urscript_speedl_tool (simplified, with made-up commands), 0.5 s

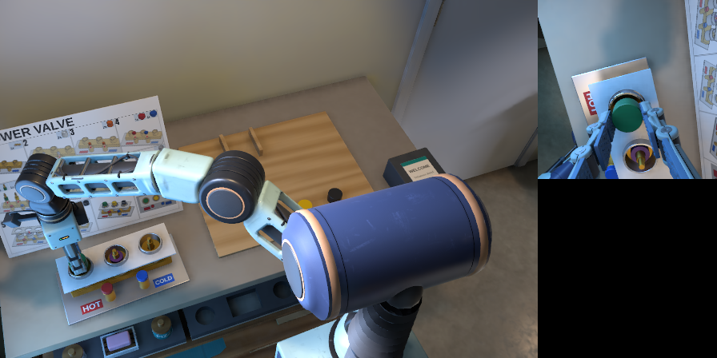R -362 1074 599, 0 100 0, -42 0 91, 35. Base. Camera 1193, 4 79 61, 100 -5 0

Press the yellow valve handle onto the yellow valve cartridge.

speedl(in_tool([0.000, 0.000, 0.000, 0.00, 0.00, 0.00]), a=5)
rq_move(165)
set_base([0.000, 0.000, 0.000])
